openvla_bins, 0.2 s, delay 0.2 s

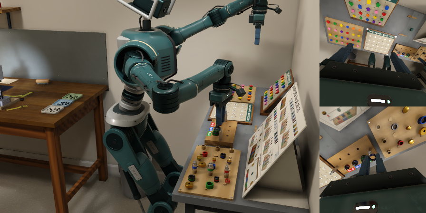R 235 53 1400, 1 94 35, -53 30 -79, 18. L 458 -315 1692, 1 93 36, -26 35 -90, 110. Base. Camera 655, -1 -93 -36

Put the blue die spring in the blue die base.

131 125 158 128 128 128 26 128 128 128 128 128 128 255 128 128 128
